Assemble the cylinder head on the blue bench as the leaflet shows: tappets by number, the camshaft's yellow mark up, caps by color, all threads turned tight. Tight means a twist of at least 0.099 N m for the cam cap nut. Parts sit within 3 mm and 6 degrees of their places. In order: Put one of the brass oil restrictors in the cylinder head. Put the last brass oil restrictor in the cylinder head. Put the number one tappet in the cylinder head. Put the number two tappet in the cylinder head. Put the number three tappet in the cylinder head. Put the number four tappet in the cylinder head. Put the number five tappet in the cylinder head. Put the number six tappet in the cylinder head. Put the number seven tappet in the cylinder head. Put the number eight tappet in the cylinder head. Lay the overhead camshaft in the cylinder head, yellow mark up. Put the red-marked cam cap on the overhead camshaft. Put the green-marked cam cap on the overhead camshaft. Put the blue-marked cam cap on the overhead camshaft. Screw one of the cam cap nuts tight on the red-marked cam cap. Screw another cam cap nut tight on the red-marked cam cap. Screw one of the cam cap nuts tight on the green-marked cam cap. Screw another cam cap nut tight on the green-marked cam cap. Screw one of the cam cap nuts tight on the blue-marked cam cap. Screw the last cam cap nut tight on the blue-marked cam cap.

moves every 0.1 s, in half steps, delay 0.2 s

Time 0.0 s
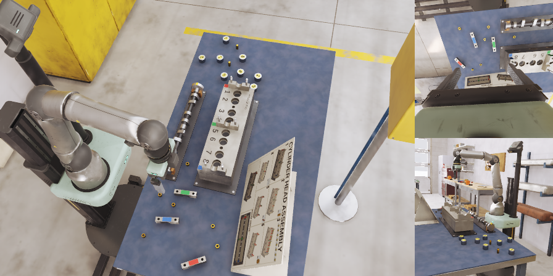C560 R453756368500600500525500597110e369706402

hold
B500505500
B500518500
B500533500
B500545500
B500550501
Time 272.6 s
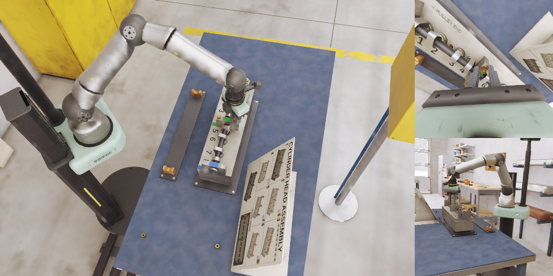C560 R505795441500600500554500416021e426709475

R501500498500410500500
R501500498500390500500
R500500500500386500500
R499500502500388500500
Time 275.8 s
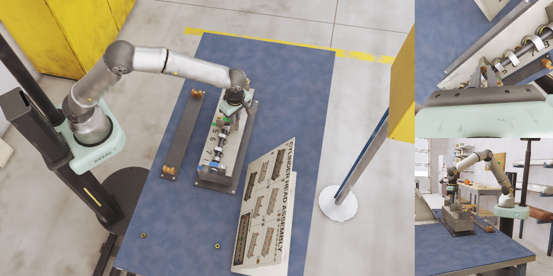C560 R505795441500600500413500452012e422700439

R500500500500614500500
R500500500500614500500
R500500500498614499500
R500500500498612499500
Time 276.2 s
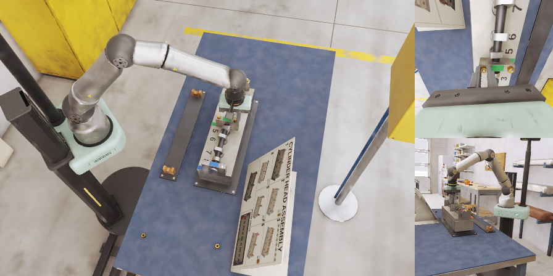C560 R505795441500600500407500536012e422700445

R500500500500612500500e503502535
R500500500500614500500
R500500500500614500500
R500500500501612498500
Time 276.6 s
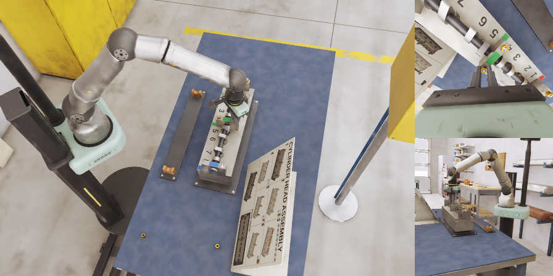C560 R505795441500600500468500595012e423700452

R500500500498612499500
R500500500500612500500
R500500500500614500500
R500500500500614500500
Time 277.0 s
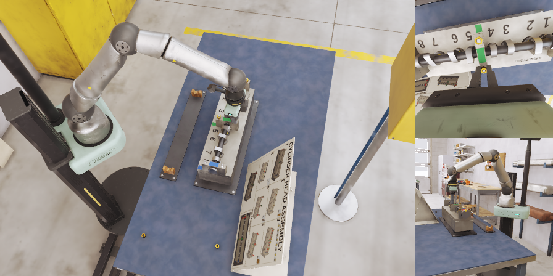C560 R505795441500600500551500586012e423702458

R500500500500612500500
R500500500498612499500
R500500500498612499500
R500500500500614500500
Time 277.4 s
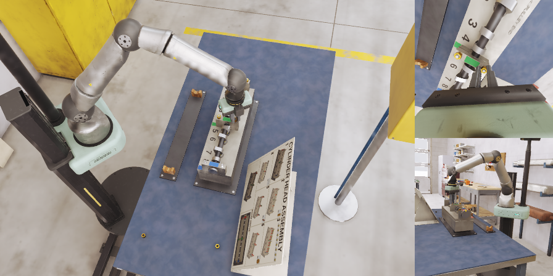C560 R505795441500600500599500516012e424704465

R500500500500614500500
R500500500500612500500e504522538
R500500500498604499500
R500500500498564499500
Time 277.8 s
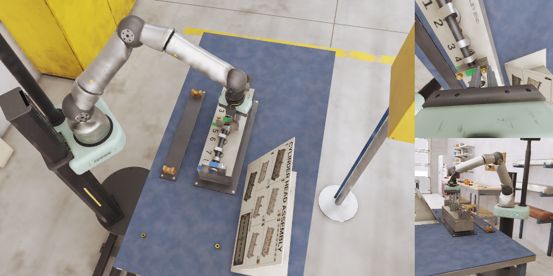C560 R505795441500600500576500434012e425708472

R500500500500522500500
hold
R500500500500500500500
R500500500500500500510
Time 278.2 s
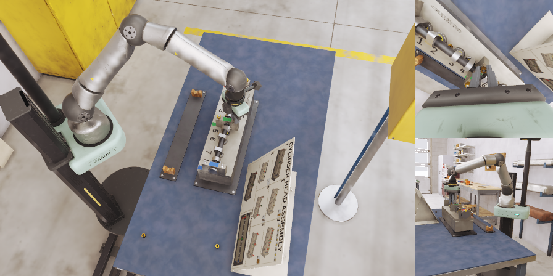C560 R505795441500600500554500416012e426710475

R500500500500500500509
hold
hold
R500500500500492500500
R500500500500452500500
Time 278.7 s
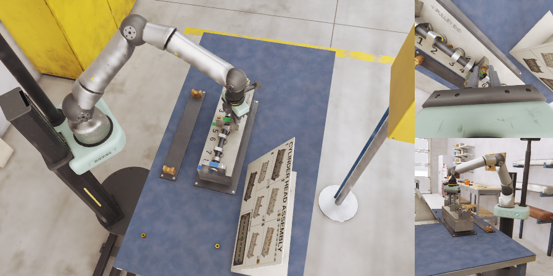C560 R505795441500600500554500416021e426710475

R501500498500408500500
R501500498500390500500
R500500500500388500500
R500500500500386500500
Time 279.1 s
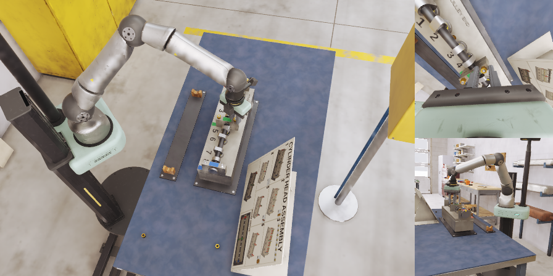C560 R505795441500600500586500450021e425707470

R500500500500386500500
R500500500500388500500
R500500500500386500500
R498500499499386502500
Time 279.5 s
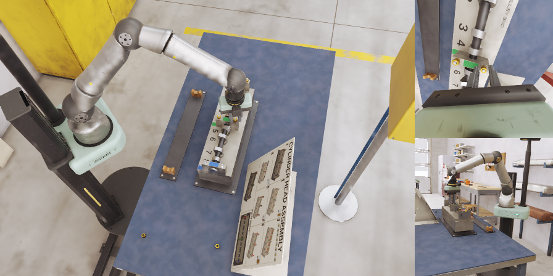C560 R505795441500600499594500534021e424703462

R500500500499388502500
R502498501500388500500
R500500500500388500500
R498500499499388502500
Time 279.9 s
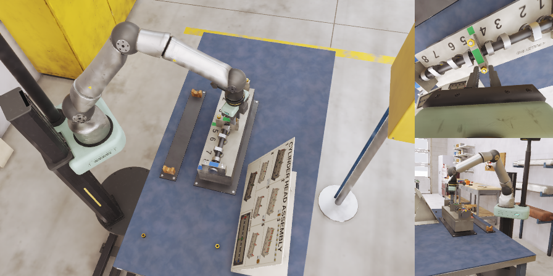C560 R505795441500600499535500594021e423701456

R500500500499386502500
R500500500500386500500
R500500500502388501500
R500500500500388500500
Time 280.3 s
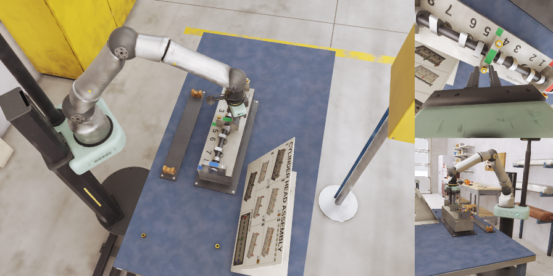C560 R505795441500600499460501592021e423700451

R500500500500386500500e499498479
R499500502499386502500
R499500502500388500500
R501500498500388500500
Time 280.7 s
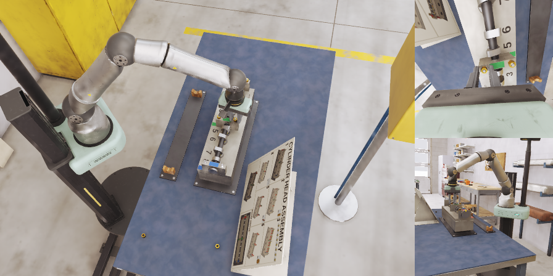C560 R505795441500600500402500518021e423700443

R501500498500386500500
R500502500500386500500
R500500500500396500479
R500500500500436500500
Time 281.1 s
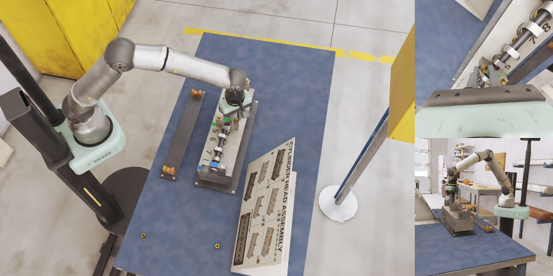C560 R505795441500600500423500436021e422700437

R500500500
hold
R500500500500508500500
R500500500500548500500
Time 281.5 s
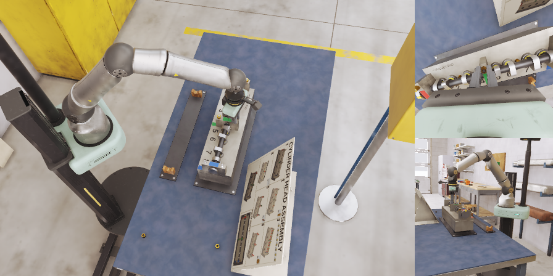C560 R505795441500600500454500411012e422700435

R500500500500592500500
R500500500500610500500
R500500500500614500500
R500500500500614500500
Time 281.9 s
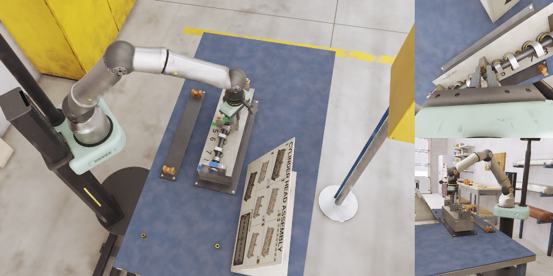C560 R505795441500600500419500442012e422700439

R500500500500612500500
R500500500500612500500
R500500500500614500500
R500500500500614500500
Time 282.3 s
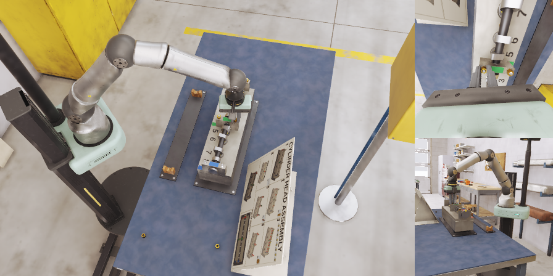C560 R505795441500600500403500525012e423700445

R502500501500612500500
R502500501498612499500
R502500501498614499500
R502500501500612500500
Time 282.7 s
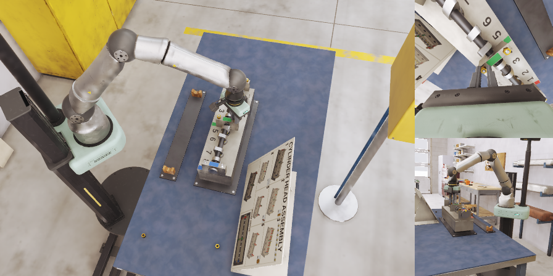C560 R505795441500600500457500590012e423701451

R503500499501612498500
R503500499499614497500
R501500498498614499500
R501500498500614500500e504512538
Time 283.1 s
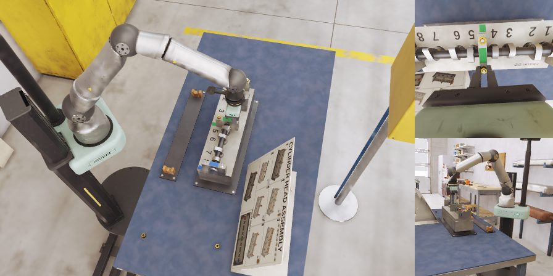C560 R505795441500600500541500591012e423702458

R501500498500614500500
R501500498498612499500
R501500498498612499500
R501500498498614499500
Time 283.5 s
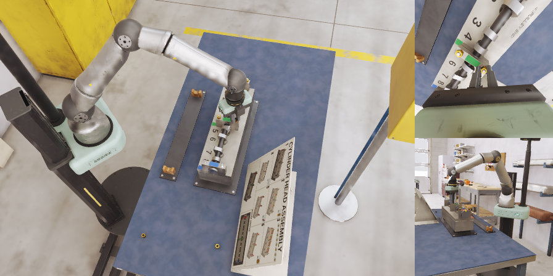C560 R505795441500600500596500526012e424705465

R501500498498614499500
R501500498498612499500
R501500498500604500500
R500500500500566500500
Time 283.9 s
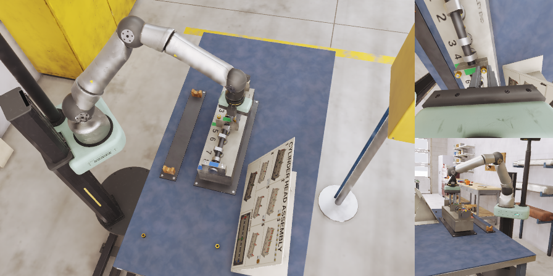C560 R505795441500600500588500452012e425707471

R500500500498522499500
hold
hold
R500500500500500500510
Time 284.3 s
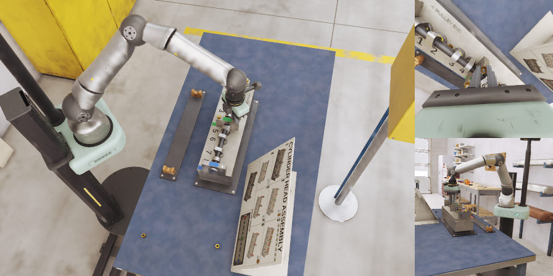C560 R505795441500600500554500416012e426709475

R500500500500500500509
hold
hold
R500500500500474500500
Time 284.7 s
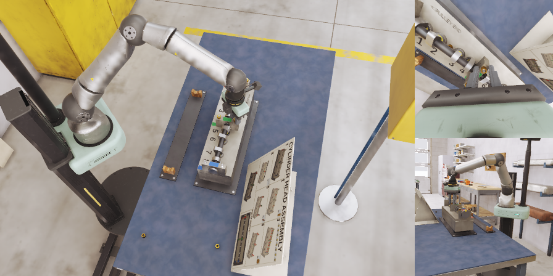C560 R505795441500600500554500416021e426709474

R498500499500430500500
R499500497500402500500
R500500500500392500500
R502500501500392500500
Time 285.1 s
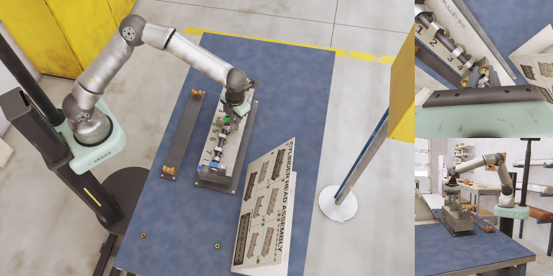C560 R505795441500600500580500440021e425707471

R500500500500392500500
R500500500499392502500
R500500500499392502500e498492477
R500500500500392500500
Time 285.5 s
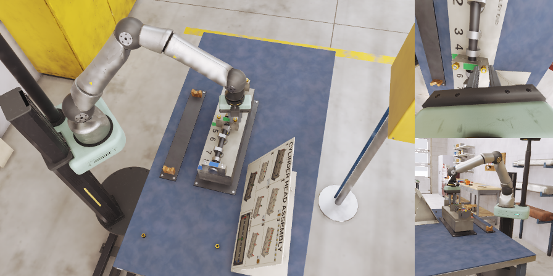C560 R505795441500600500598500518021e424704464

R500500500500390500500
R500500500500392500500
R500500500500392500500
R498500499499392502500
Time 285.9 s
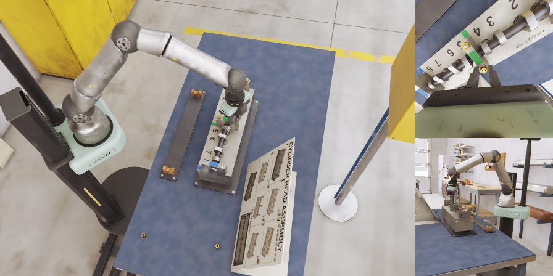C560 R505795441500600499552500586021e423702458

R500500500499392502500
R500500500500392500500
R500498500500392500500
R500498500499392502500
